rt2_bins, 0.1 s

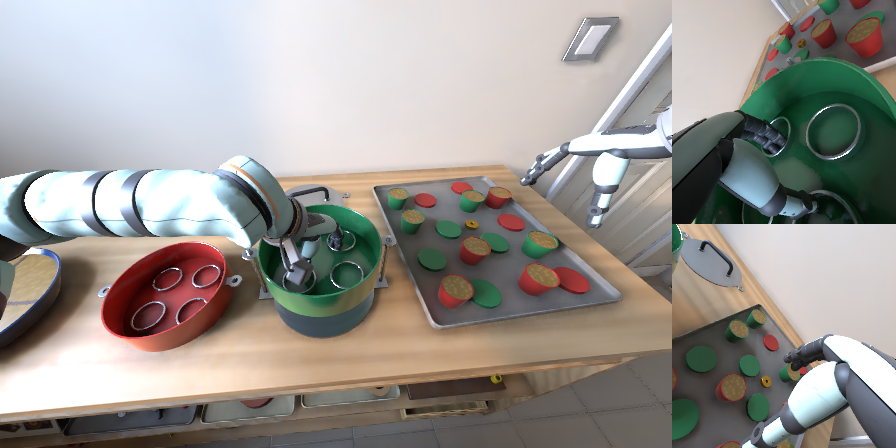R 499 -287 214, 0 0 -100, 95 31 0, 81, tips 13 -10 103, 18 89 104, 3 90 105. L 467 51 98, 1 2 -100, -81 58 0, 56, tips 13 -5 105, 18 -74 106, 4 -75 106. Base. Head 4 29. Camera 215 5 417, 73 6 -69, 7 -100 -2

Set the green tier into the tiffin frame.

0 128 128 128 128 128 128 0 128 128 128 128 128 128 128 128 128 128 129 118 128 128 128 123 128 128 128 128 128 128 128 128 128 128 128 128 128 128
